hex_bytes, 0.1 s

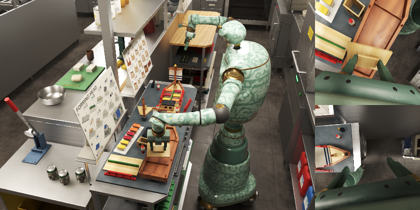R 199 902 2114, -26 97 2, 8 0 100, 110. L -16 1047 1127, -2 99 15, 100 2 -1, 57. Base. Camera 2081, -1 57 82, 100 2 0

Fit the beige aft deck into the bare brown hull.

80080080080080080000072B7DA8727D48488B3913800800800
